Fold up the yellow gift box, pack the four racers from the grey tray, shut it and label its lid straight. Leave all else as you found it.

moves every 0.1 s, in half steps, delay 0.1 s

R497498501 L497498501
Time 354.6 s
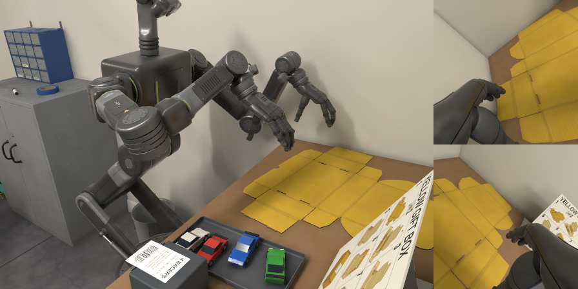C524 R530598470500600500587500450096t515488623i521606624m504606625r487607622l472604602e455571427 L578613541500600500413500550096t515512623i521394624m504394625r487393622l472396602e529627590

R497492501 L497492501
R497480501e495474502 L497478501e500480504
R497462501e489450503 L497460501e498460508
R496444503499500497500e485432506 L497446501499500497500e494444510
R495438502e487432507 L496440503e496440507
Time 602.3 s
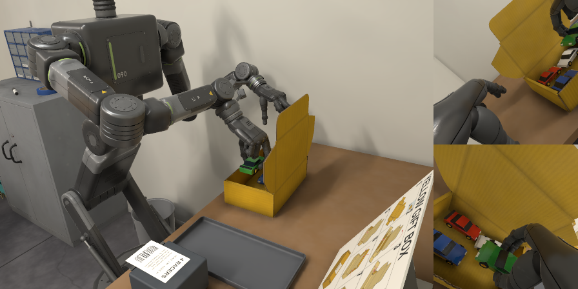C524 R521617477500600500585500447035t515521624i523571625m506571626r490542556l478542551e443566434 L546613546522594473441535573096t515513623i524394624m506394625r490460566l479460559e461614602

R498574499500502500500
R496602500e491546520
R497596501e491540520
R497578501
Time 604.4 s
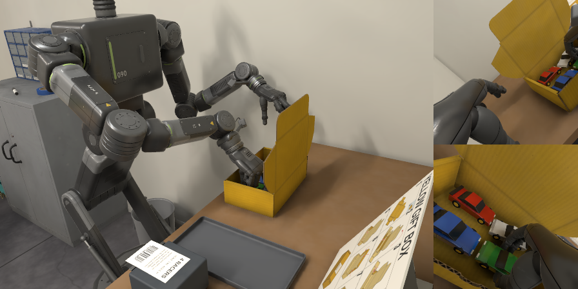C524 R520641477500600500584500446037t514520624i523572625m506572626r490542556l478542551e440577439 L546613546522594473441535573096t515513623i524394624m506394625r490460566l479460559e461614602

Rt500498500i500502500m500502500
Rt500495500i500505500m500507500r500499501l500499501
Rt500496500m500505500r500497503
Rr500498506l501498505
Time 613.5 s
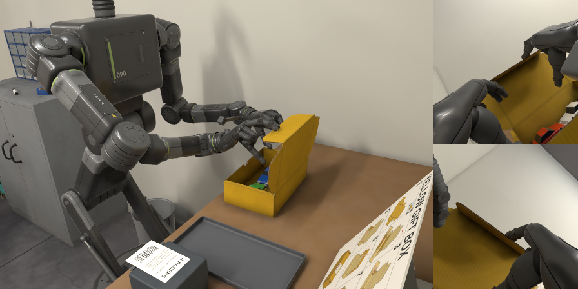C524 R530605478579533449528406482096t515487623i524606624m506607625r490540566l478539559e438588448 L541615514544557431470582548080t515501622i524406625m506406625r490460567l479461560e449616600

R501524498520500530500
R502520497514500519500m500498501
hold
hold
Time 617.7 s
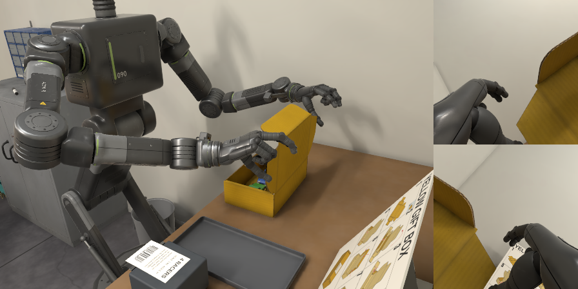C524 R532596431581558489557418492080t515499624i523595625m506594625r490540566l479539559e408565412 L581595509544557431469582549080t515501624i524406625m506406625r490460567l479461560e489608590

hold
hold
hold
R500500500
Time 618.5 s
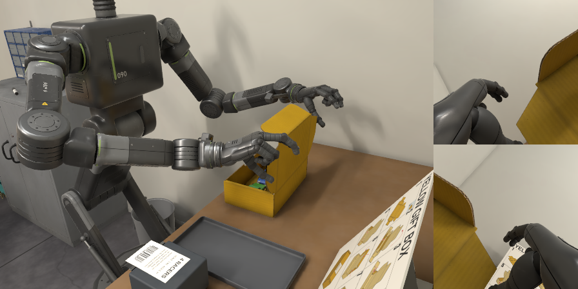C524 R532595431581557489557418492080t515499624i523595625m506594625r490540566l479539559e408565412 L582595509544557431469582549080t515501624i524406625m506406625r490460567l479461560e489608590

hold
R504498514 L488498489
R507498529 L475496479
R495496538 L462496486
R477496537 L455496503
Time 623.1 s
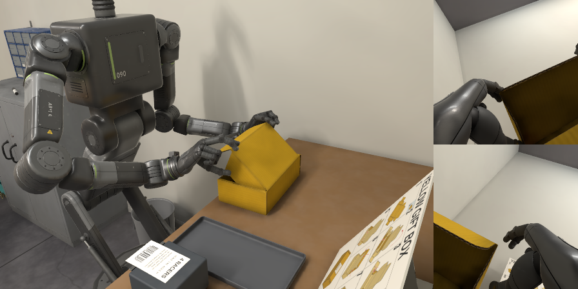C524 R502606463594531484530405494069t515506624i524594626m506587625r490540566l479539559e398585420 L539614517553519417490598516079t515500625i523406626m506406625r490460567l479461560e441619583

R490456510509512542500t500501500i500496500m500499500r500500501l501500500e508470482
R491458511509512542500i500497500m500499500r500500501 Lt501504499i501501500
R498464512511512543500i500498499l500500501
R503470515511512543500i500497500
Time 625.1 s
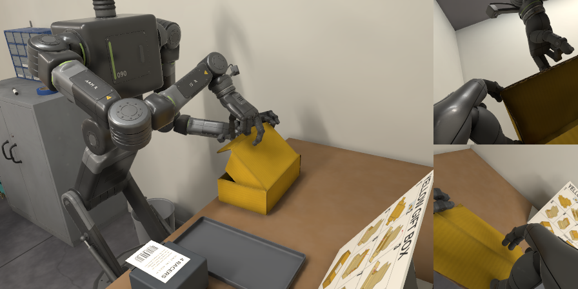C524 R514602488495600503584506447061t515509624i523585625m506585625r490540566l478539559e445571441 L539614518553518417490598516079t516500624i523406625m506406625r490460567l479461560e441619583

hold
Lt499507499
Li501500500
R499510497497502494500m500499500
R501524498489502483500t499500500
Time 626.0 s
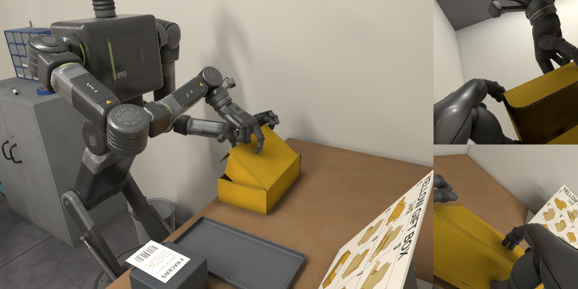C524 R515611488507600495584491446062t515508624i523585625m506585625r490540566l478539559e443575441 L539614517553518417490598515079t515500624i524406625m506406625r490460567l479461560e441619583

R502544497484500475500i501500500
R496542500482500471500t500503500e485522506
R492534502484500475500
R495520502t501504500
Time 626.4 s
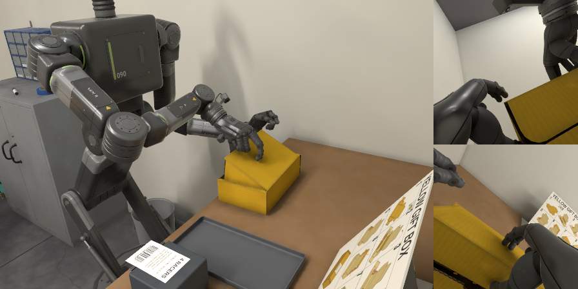C524 R516619487523596485581472448064t514506624i524585625m506585625r490540566l478539559e440579441 L538614517553518417490598515079t515500625i523406625m506406625r490460567l479461560e441619583

Rt501505500
hold
R502504497500500500500t501505501i499499500m500498501
Rt501505501
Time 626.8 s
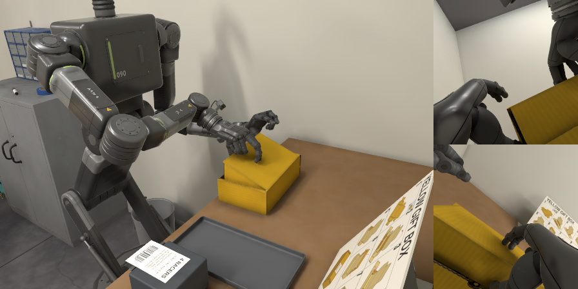C524 R515621488529594481579465450064t515507624i524586625m506586625r490540566l478539559e439581442 L538614518553518417490598515079t515500625i523406625m506406625r490460567l479461560e441619583

L503500499
Rt501506500m500497500 L510486510506504501500
R502504497502500501500 L519472520511508504500t500507498
R499504497508500511500 L520468518522514505500e547490588
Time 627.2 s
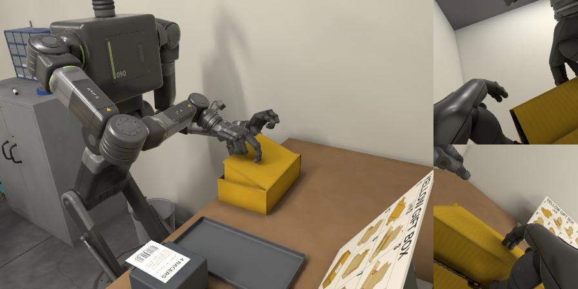C524 R515621488530594481579465450063t515508625i524585625m506586626r490540566l478539559e439581442 L539613519552520417490598517083t514504624i523406625m506406625r490460567l479461560e442619584

R496506500513500521500i500499500 L515476506527520508500t501497500e562482603
R496508500518498529500 L511484497532524509500t500495501
R496510500520498530500t500506500i500498500 L510486494532526509500t500495501
R497514498519500531500m500494500 L511484492532526509500t500497501
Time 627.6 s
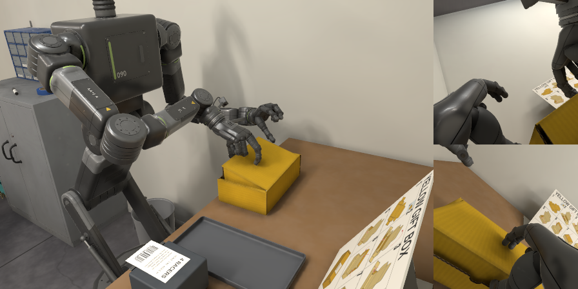C524 R514621488518598489583479448063t515508625i524585625m506588626r490540566l478539559e439580441 L542609520539537416489593536082t515503624i523406625m506406625r490460567l479461560e452616601

R499518497519500531500 L511484492534526510500
R499520497519500531500m500492499 L511486492534524510500
R499520497520500530500i500501500 L508486493530522508500
R498514499513500521500m500493499 L505492496520516504500
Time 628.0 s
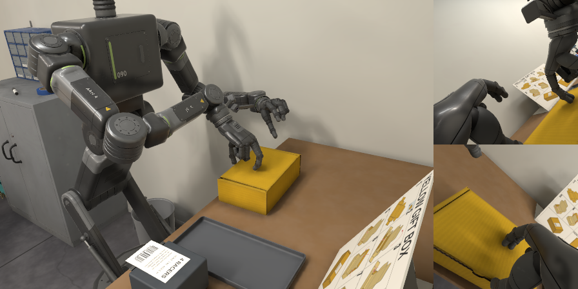C524 R514624489499600500585500447057t515512625i524584625m506584625r490540566l478539559e440580442 L543608519523557421491582556080t515501624i523406625m506406625r490460567l479461560e470607616

R497508498508500511500t500497499m500499500
Rt500495500m500503501
R497512498i501500501m500504501
Rm500504500
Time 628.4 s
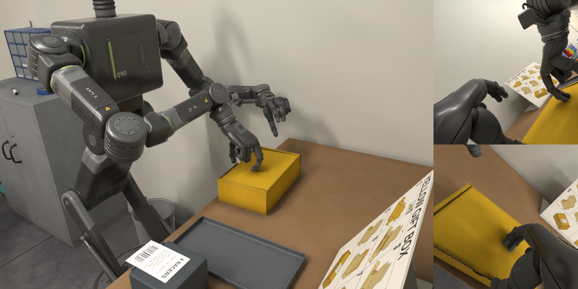C524 R514624489494600504584507447058t515510624i523585625m506581625r490540566l478539559e441580442 L543607519518562424493578562080t515501624i523406625m506406625r490460567l479461560e477601620

Le494506494
Rm500504501 L499498497e481524476
Re503496499 Le471538454
Le465546439
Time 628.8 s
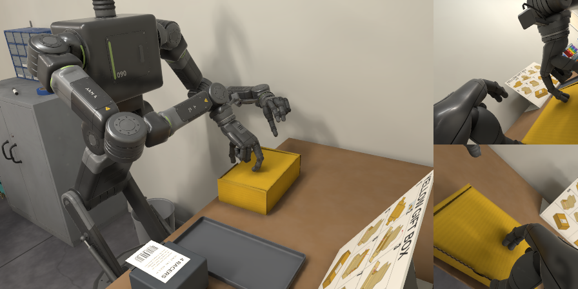C524 R514624489495600504584507447061t515509625i523585625m506584625r490540566l478539559e440580442 L543607519518562424493578562080t515501624i523406625m506406625r490460567l479461560e476603618

L501498498e467544431
Ri502500500 Le469540428
Le472536423
Le480524441
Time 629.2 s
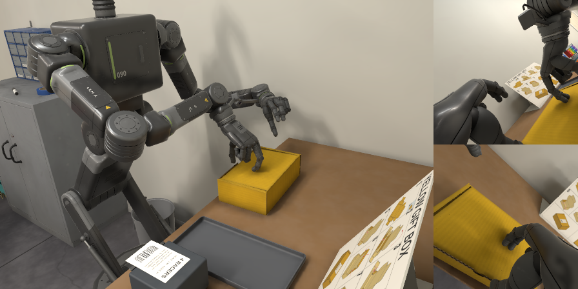C524 R514624489495600504584506447061t515509625i523585625m507584625r490540566l478539559e441579442 L543607519518562423493578562080t515501624i523406625m506406625r490460567l479461560e470611606

hold
L501500498
Rm500503501
hold
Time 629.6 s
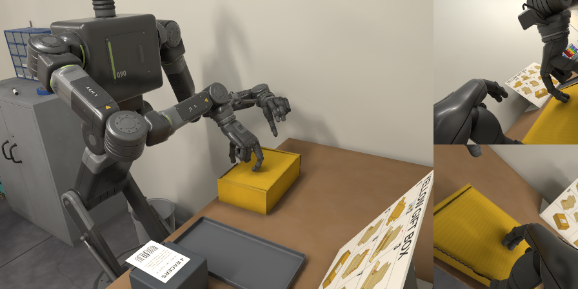C524 R514624489495600504584507447061t515509625i524585625m506584625r490540566l478539559e441579442 L543607519518562424493578562080t515501624i523406625m506406625r490460567l479461560e467614598

Rm500503501
Ri500500501 L500496496506504501500
L504492493518510505500
Rm500504501 L509488491529516509500
L510488490535516510500
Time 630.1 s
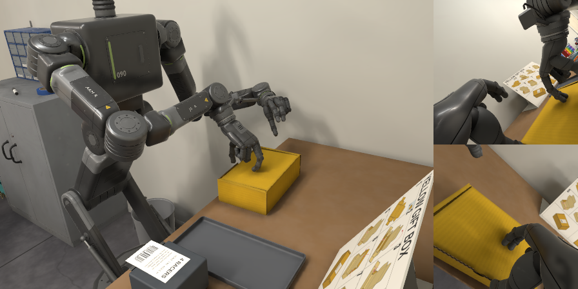C524 R514624489495600504584506447061t515509625i524585626m506585625r490540566l478539559e441579442 L543607519515565426494576565080t515501624i523406625m506406625r490460567l479461560e470613600

L511490488539512512500
Ri500500499 L510490487539504512500
L510488487538498514500
L510490487536490513500
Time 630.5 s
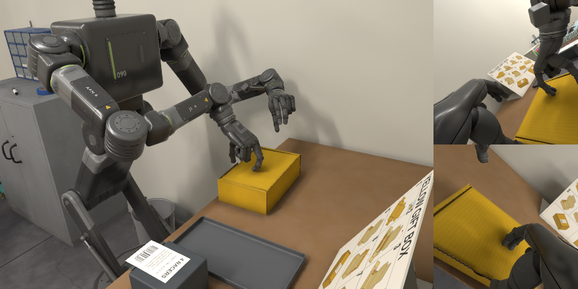C524 R514624489495600504584506447061t515509625i524585626m506585625r490540566l478539559e441579442 L545606518504582443494557582080t515501624i523406625m506406625r490460567l479461560e484606604

L510490487537484511500
L508492486535480510500
L505492487534476510500
Ri499500501 L505494487532474509500
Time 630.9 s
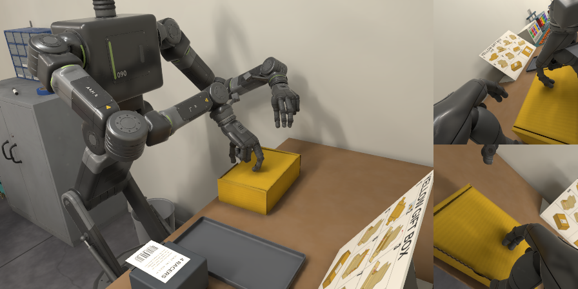C524 R514624489495600504584507447061t515509625i524585625m506585625r490540566l478539559e441579442 L547605517501592462485538591080t515501624i523406625m506406625r490460567l479461560e494600604

L507494488532474509500
L510494487532474509500
L508494486532476509500
L508494486532474509500
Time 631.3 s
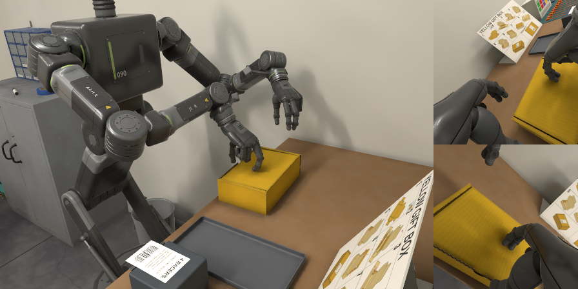C524 R514624489495600504584507447061t515509625i524585626m506585625r490540566l478539559e441579442 L548604515500599485466514593080t515501624i523406625m506406625r490460567l479461560e501596600

Rm501503501 L508494486532474509500
L510496487532474509500
L507496488526480507500
L504496493516488504500
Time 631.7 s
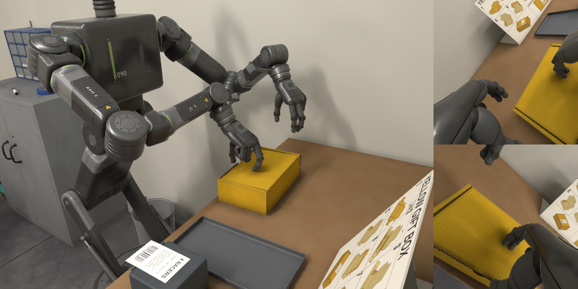C524 R514624489495600504584507447061t515509625i524585626m506585625r490540566l478539559e441579442 L549603514495600505451493587080t515501624i523406625m506406625r490460567l479461560e508592592

hold
hold
Rm502504501
Ri500501500
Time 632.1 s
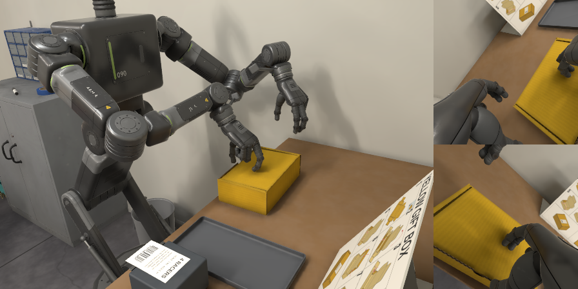C524 R514624489495600504584507447061t515509625i524584626m506585625r490540566l478539559e441579442 L550603514493599511446486583080t515501624i523406625m506406625r490460567l479461560e511590588

hold
Ri500501499
L497498496
hold
Rm500504502
hold
Ri500501501
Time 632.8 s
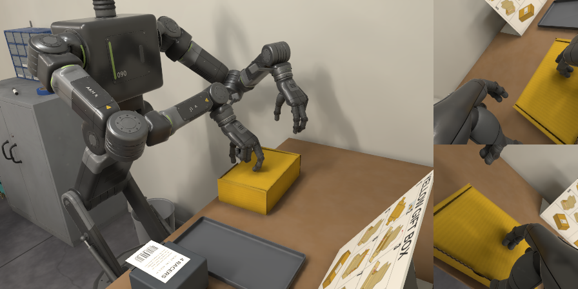C524 R514624489494600504584507447061t515509625i524585625m507585625r490540566l478539559e441578442 L550603513493599511446486583080t515501624i523406625m506406625r490460567l479461560e511590588

R494508499t500502500i500497501m500500502 Lt500498500i500503500m500502500
R493488496t500507500i500491501m499493501 Lt500492500i500509500m500508500
R490462492501500503500t500511500i500488500m499488500 Lt500488500i500513500m500512500
R466452470494500490500t500511500i500488500m499488500 Lt500489500i500513500m500512500
R439456445488500477500t500510500i500487500m500487500 Lt500489500i500511500m500512500
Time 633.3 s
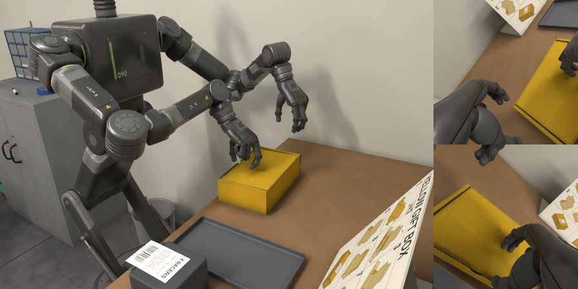C524 R513622488493600504584508447049t515515625i524577626m506579626r490540566l478539559e441578441 L550603513492599511446486583065t515494625i523414625m506413625r490460567l479461560e511590588

R412478424481502469500t500510500i500494500m500488500e418500418 Lt500490500i500505500m500505500
R407488416477502467500t500509500i500493500m500494500e406498418 Lt500497500i500504500m500505500
R405494415477502467500t500504500m500496500e398498425 Lt500498500
R408494419477502467500t500501499i500498499m500498499e388498433 Lm500502500r500500499
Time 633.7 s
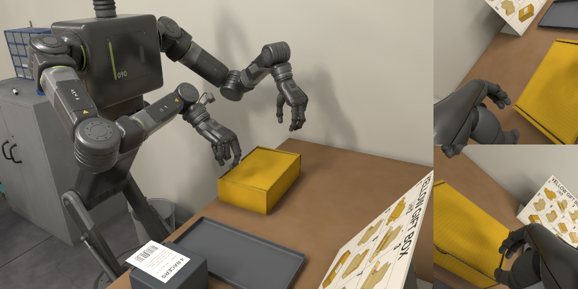C524 R499616474513599491583484447022t515528625i524565626m506565626r490540566l478539559e428577428 L550603513493599511446486583044t515483625i523425625m506424625r490460567l479461560e511590588

R408496419477502467500t500505499i499496499m500496499r500500499e380494440 Lt500493499i500504500m500504499r500500498l500500499
R408496419477502467500t500502500i500500499m500499500r499500500e373490448 Lt500499500i501500500m500501500r500500499l500501500
R406498418477502467500i500500501e366484453 Lt500499500
R407496416477502464500e363478463 Li500498500r500500501
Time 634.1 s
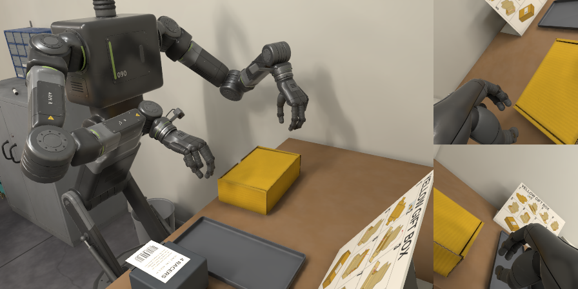C524 R483615458534591477576459450017t516531624i523562625m506562625r490540566l478539559e406576416 L550603513492599511446486583038t515480624i524427625m506427625r490460565l478461559e511590588

R409496417477500464500i500501500m500501500e362468473 Lm500499500
R410498418476500466500r501500500e365464484 Ll500499500
R409498417476502466500e371458493
R409498417477502464500e385456500
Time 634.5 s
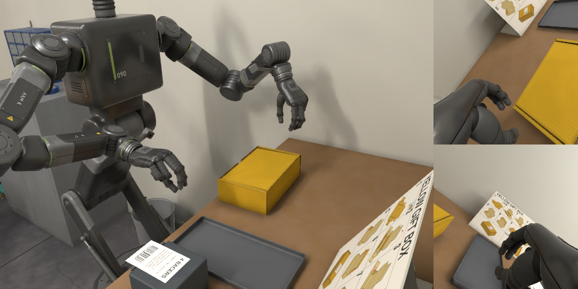C524 R466614441553577464564436458018t515530625i524563625m506563626r490540566l478539559e380571411 L550603513493599511446486583040t515480624i523426625m506426625r490460566l478461560e511590588

R410498418477502464500e402454503
R413498417476500466500
R411498416476500466500
R415500418477500464500
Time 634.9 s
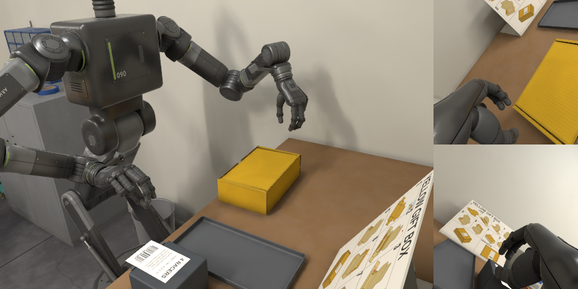C524 R452614427566559454549419467019t515530625i524564625m506564626r490540566l478539559e361562411 L550603513493599511446486583040t515480624i523426625m506426625r490460566l478461560e511590588

R433512424478502465500
R456526432477502464500
R488544448477500467500
R512556461478500469500
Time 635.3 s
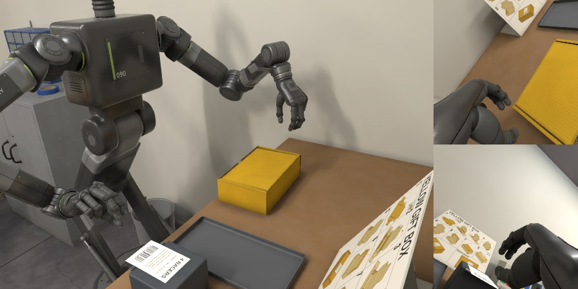C524 R438616411578532446526405482019t515530625i524564625m506564626r490540566l478539559e355561413 L550603513493599511446487583040t515480624i523426625m506426625r490460566l478461560e511590588

R530564471482502471500
R534562476484502475500e560594531
R525544484488502484500e536568529
hold
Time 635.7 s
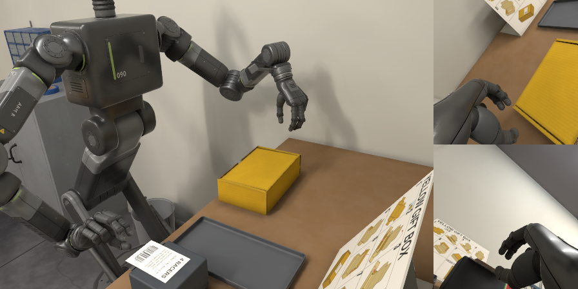C524 R443627405582511444508401494019t515530625i524564625m506564626r490540566l478539559e367578416 L550603513493599511446486583040t515480624i523426625m506426625r490460566l478461560e511590588

R501502498498502499500
R499498502
hold
hold
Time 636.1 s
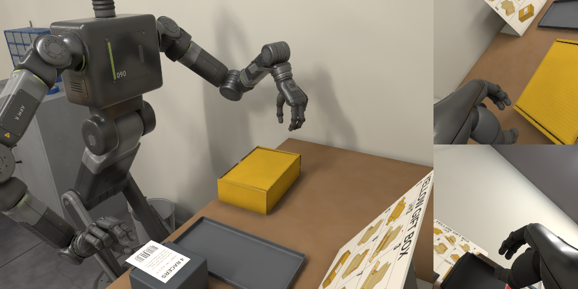C524 R444628404582509443507400495019t515530625i524564625m506564626r490540566l478539559e368582419 L550603513493599511446486583040t515480624i523426625m506426625r490460566l478461560e511590588

hold
R501496503 L501500503
hold
hold
L501498503
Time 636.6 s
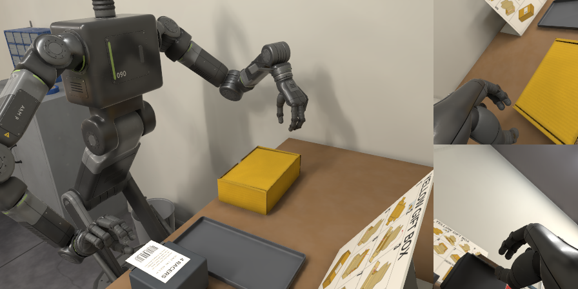C524 R444628405582509443507400495019t515530625i524564625m506564626r490540566l478539559e368582419 L550603513493599511446486583040t515480624i523426625m506426625r490460566l478461560e511590588

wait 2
R515498490
R531498481e504508505
R545498472
R541498475
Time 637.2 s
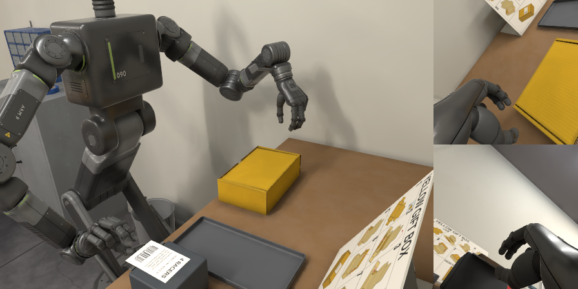C524 R446628403582509443507400495019t515530625i524564625m506564626r490540566l478539559e369582419 L550603513493599511446486583040t515480624i523426625m506426625r490460566l478461560e511590588

R529496482
hold
hold
hold
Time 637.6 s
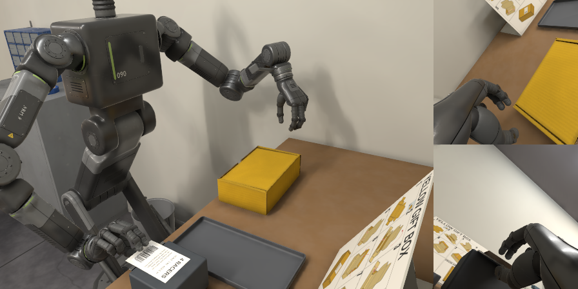C524 R452628399582509443507400495019t515530625i524564625m506564626r490540566l478539559e371583419 L550603513493599511446486583040t515480624i523426625m506426625r490460566l478461560e511590588

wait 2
Rt500506500i500496501m500495500
hold
Ri500495500m500494500
Rt500505500i500493500m500494500
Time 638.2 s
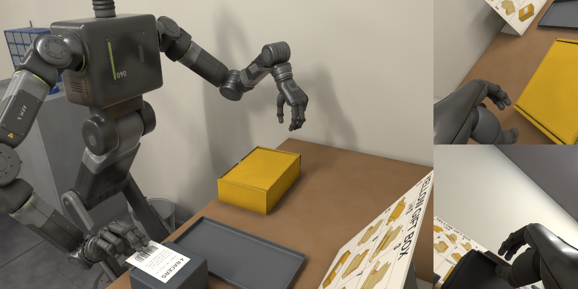C524 R452628399582509443507400495012t515534625i524561626m506560626r490540566l478539559e371583419 L550603513493599511446486583040t515480624i523426625m506426625r490460566l478461560e511590588

Rt499505500i500493500m500494500
Rt499505500i500493500m500494500
Rt500505499i500495499
Rt501507498i499495498m500496498
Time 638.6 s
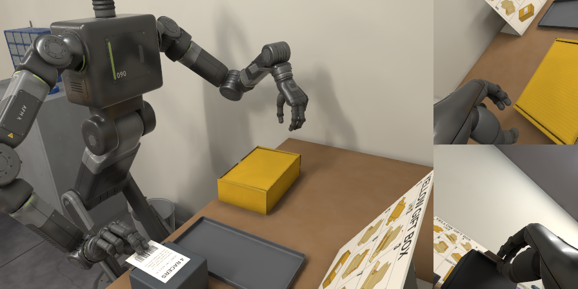C524 R452628399582509443507400495000t515539625i524554626m506554626r490540566l478539559e371583419 L550603513493599511446486583040t515480624i523426625m506426625r490460566l478461560e511590588

Rt502515494i498492496m500493495r500500497l501500498
Rt502522490i497489495m499490493
Rm499490494r500500497l501500497
Rr500500497
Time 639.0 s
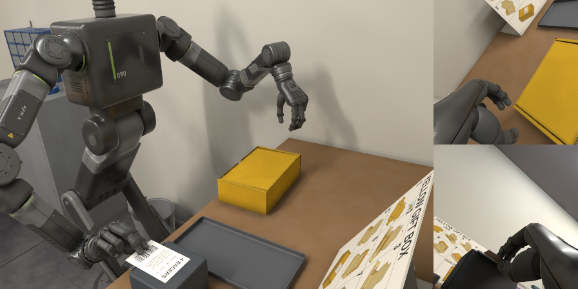C524 R452628399582509443507400495000t515541624i524552625m507552625r490540564l479539558e371583419 L550603513493599511446486583040t515480624i523426625m506426625r490460566l478461560e511590588

Rt502520492m499490495l500500498
Rt502519492r500500497l500500498
Rr500500497l500500498
R498498503l500501498
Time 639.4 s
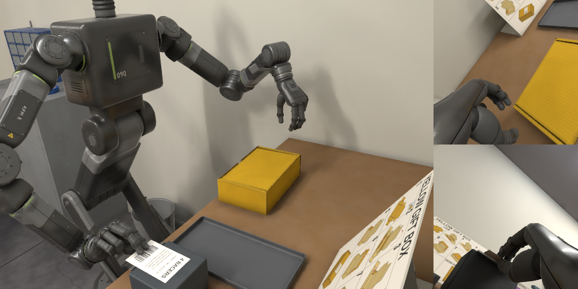C524 R452628399582509443507400495000t515542624i524552625m507552625r491540561l479539556e371583419 L550603513493599511446486583040t515480624i523426625m506426625r490460566l478461560e511590588

R492490507r499501497l500501498
R487480511
R480462516l500501498
R477448517
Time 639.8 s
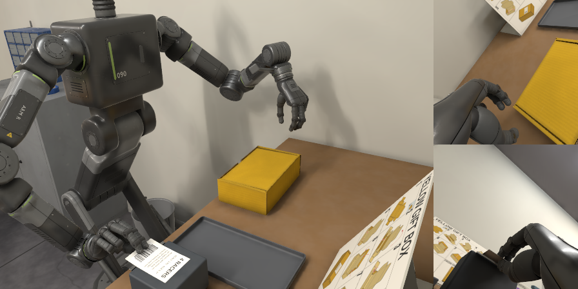C524 R452626399582509443507400495000t515542624i524552625m507552625r490541558l479541553e370582418 L550603513492599511446486583040t515480624i523426625m506426625r490460566l478461560e511590588

R479432513r500501499
R487426516
R504430534
R526442556r500502499
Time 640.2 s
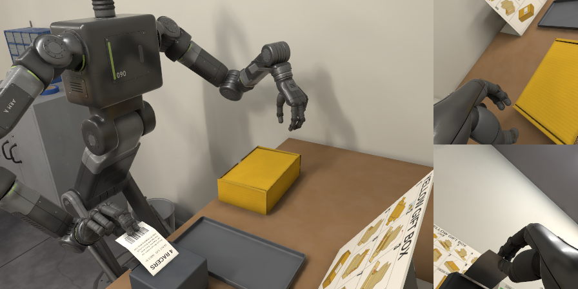C524 R447615402582509443507400495000t515542624i524552625m507552625r490541557l478541551e363574416 L550603513493599511446486583040t515480624i523426625m506426625r490460566l478461560e511590588

R552466579
R567486590e544538506
R576498597500498500500e561552513
R576500597e565554518
